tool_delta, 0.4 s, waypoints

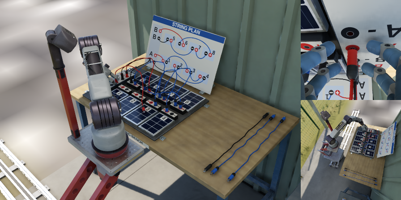R -319 1194 1928, 46 81 36, -65 3 76, 43, tips 18 -29 147, 18 30 147, -18 24 146, -18 -23 146. Camera 1267, -3 58 81, 100 6 0

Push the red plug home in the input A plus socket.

R486501483497501502499t500500500i500500500m500500500r500501500
